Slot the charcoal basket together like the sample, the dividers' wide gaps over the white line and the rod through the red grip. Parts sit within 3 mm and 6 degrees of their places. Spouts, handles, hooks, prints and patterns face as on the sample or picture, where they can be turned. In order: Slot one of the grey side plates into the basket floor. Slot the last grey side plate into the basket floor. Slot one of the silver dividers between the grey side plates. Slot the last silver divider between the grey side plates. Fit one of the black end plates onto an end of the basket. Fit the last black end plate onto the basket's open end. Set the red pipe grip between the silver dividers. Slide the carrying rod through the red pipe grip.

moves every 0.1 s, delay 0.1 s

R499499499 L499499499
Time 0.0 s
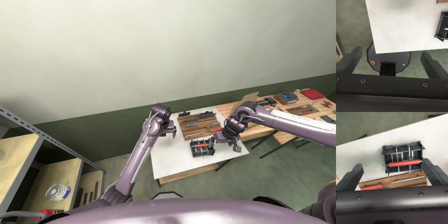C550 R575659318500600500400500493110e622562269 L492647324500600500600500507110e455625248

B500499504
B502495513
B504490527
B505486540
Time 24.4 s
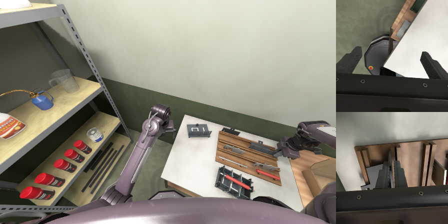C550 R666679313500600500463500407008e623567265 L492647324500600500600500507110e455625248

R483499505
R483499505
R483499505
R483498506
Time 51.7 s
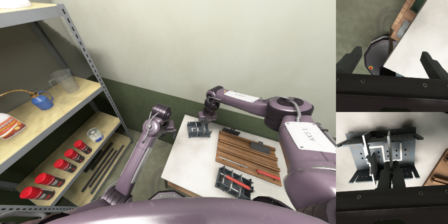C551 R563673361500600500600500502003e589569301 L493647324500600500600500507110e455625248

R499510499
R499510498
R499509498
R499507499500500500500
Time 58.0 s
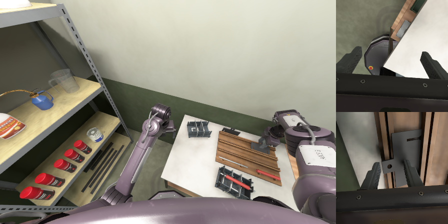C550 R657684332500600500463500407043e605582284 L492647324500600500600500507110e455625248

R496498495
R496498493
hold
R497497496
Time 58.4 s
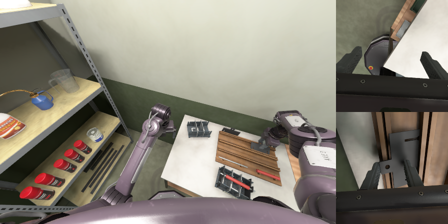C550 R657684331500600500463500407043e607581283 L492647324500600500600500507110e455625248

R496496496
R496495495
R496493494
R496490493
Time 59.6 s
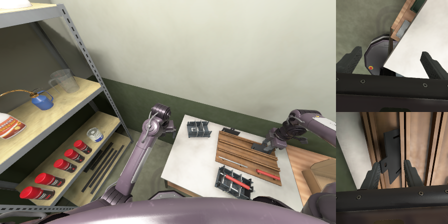C550 R653673322500600500463500407043e624567264 L492647324500600500600500507110e455625248

R496502492
R497508494
R497510494
R497509494
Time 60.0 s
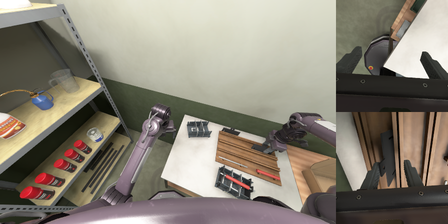C550 R652676320500600500463500407043e624567262 L492647324500600500600500507110e455625248

R497506495
R498504496
R499502498
hold
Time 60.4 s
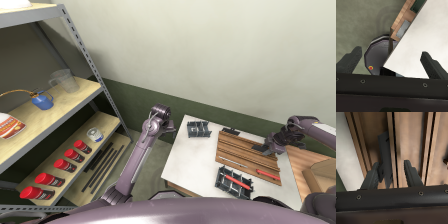C550 R652679319500600500463500407043e624568262 L492647324500600500600500507110e455625248

hold
hold
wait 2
R500498500
hold
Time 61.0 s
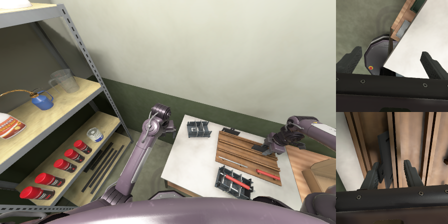C550 R652679319500600500463500407043e624568262 L492647324500600500600500507110e455625248

R499499500
hold
hold
R499499498500500500460
R499499498500500500460
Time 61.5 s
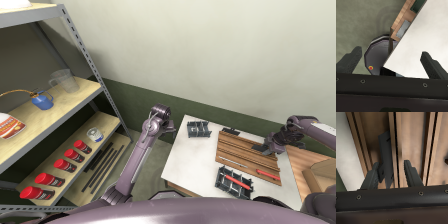C550 R652679319500600500463500407043e624568262 L492647324500600500600500507110e455625248

R499498499500500500460
R499498499500500500460
hold
hold
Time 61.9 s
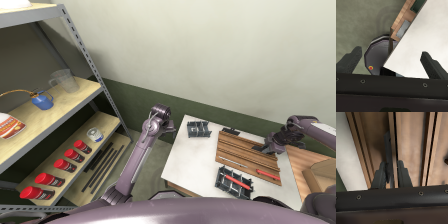C550 R652679319500600500463500407005e624568262 L492647324500600500600500507110e455625248

hold
hold
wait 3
R499493498
R498486498
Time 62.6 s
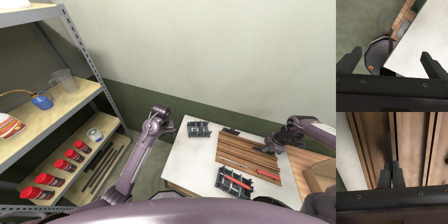C550 R652678319500600500463500407003e624568262 L492647324500600500600500507110e455625248

R496474500
R492464502
R482461508501503500500
R472465514501506500500
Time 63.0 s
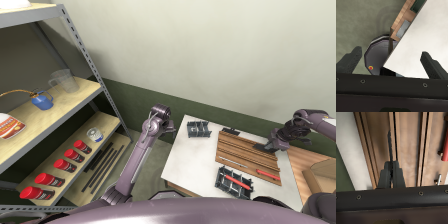C550 R648665321500600500461500408003e626562257 L492647324500600500600500507110e454625248

R467475517500510500500
R465484518500515500500
R465491519500517500500
R465495518500517500500
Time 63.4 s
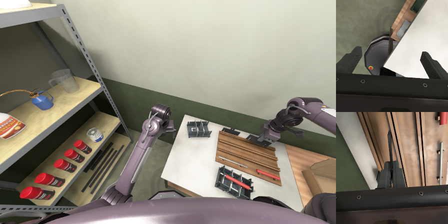C550 R634657329500600500443501418003e626562260 L492647324500600500600500508110e455625248

R465497518500517501500
R465498518500517501500
R464498518500517500500
R464498518500517500500
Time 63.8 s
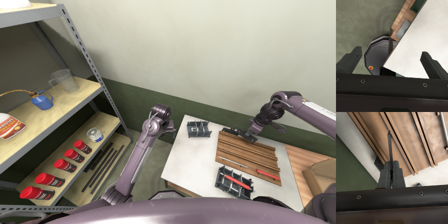C550 R618657337500600500424500435003e622565267 L492647324500600500600500507110e455625248

R465497518501517500500
R465497518500517500500
R465498517500517500500
R465498518500518500500e483504523
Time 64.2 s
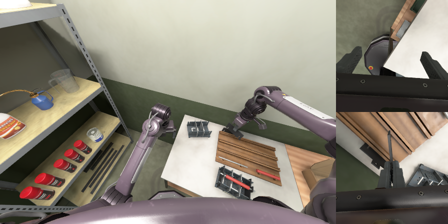C550 R603657346500600500410500457003e617569276 L492647324500600500600500507110e455625248

R465498518500517500500e481503525
R465498518501517500500e480501526
R465500517501517500500e479499525
R465500518500516500500e475499526
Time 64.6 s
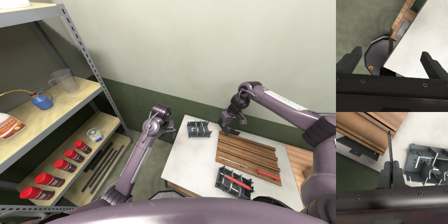C551 R588657354500600501402500483003e609569286 L492647324500600500600500507110e455625248

R465502518500513500500e473503524
R467504516500510500500e473504521
R477505510
R488504505501501500500
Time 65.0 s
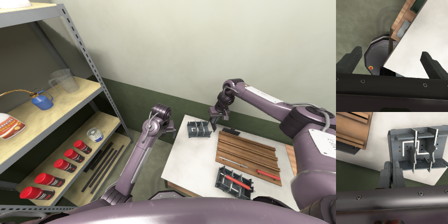C551 R575660361500600500400500497003e599570294 L493647324500600500600500507110e455625248

R496502501
hold
R499498498500500500500
R499498498
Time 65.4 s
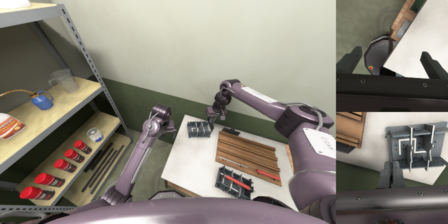C551 R574661362500600501400500498003e598571295 L492647324500600500600500507110e455625248

R499499499
R499503499
R499508498499501500500
R500512498
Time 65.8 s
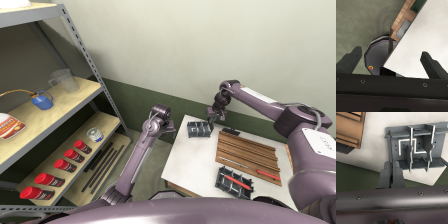C551 R574663362500600500400500498003e597572295 L492647324500600500600500507110e455625248

R499515499
R499515498
R499513498
R499512498
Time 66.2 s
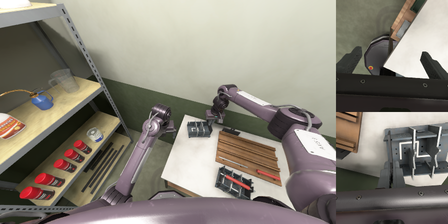C551 R574669361500600499400500498003e595574295 L493647324500600500600500507110e455625248

R499510499
R500509499
R499510498
R499508498
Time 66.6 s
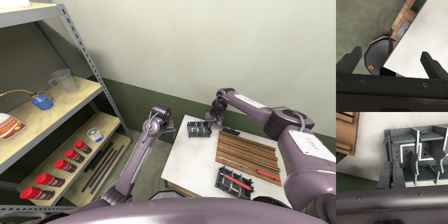C551 R574676361500600500400500499003e593577296 L493647324500600500600500507110e455625248

R499505499
R500502499
hold
R499498498
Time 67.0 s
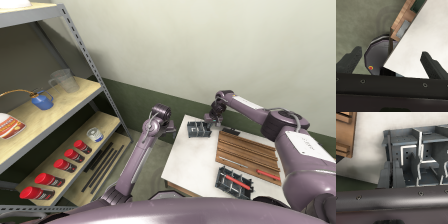C551 R574678362500600500400500498003e592578296 L493647324500600500600500507110e455625248

hold
R499499498500500500516
hold
hold
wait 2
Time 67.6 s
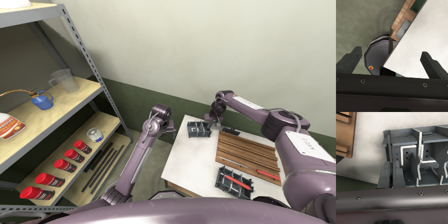C551 R574678362500600500400500499017e592578296 L493647324500600500600500507110e455625248

hold
hold
hold
hold
R499491499500500499504
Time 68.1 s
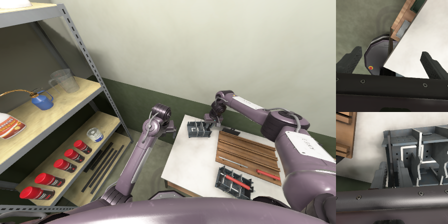C551 R574678361500600500400500498019e592578296 L493647324500600500600500507110e455625248

R500482499
R502472498
R506466497500498500500
R514471495500491500500
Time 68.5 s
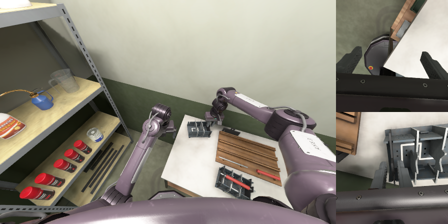C551 R575669361501600500400501498023e596574295 L493647324500600500600500507110e455625248

R522481494500482500500
R526491493500476500500
R527496493500474501500e510490496
R528498493500473500500
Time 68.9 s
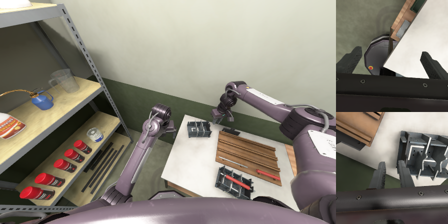C550 R585662359500600500405500470023e603569291 L493647324500600500600500507110e455625248

R528498494500472500500
R527499493500472500500
R527499493500472500500
R527499493500472500500
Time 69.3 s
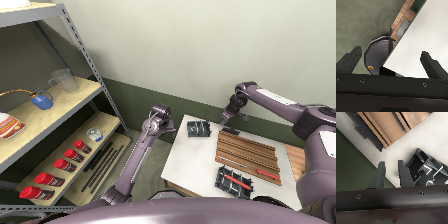C551 R598662357500600500426500433023e607566288 L492647324500600500600500507110e455625248

R528499494500472500500
R527501494500475500500
R525504494500480499500
R517507494500488499500
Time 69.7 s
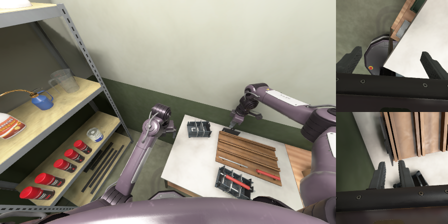C550 R610663355500600499457499410023e609565287 L492647324500600500600500507110e455625248

R508508496
hold
R500500499
R499498499501500500500
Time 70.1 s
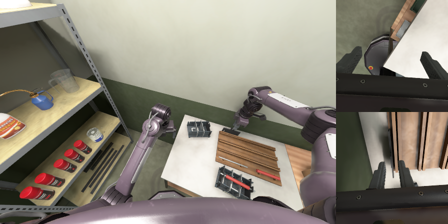C551 R614666354500600499464499407023e609566286 L492647324500600500600500507110e455625248

hold
hold
R499504499
R499510499
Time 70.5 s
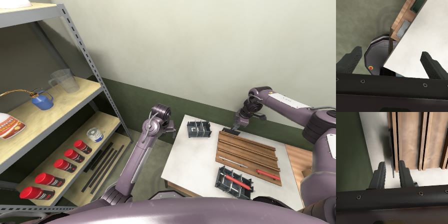C550 R614666354500600500464500407023e609567286 L492647324500600500600500507110e455625248

R498516499
R499520498
R499519499
R499516498
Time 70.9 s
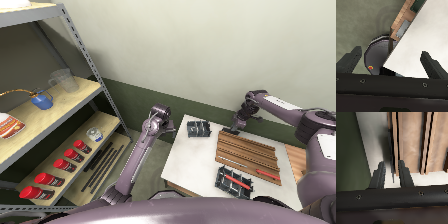C551 R614674354500600500464500407023e606571288 L492647324500600500600500507110e455625248

R498512499
R499507498
R499502498
hold
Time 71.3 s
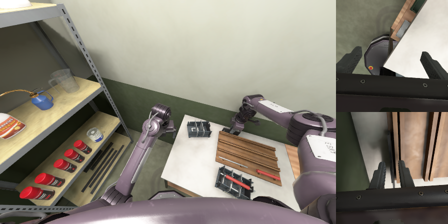C551 R614679354500600500464500407023e604573289 L492647324500600500600500507110e455625248

hold
R499498499500500500477
hold
hold
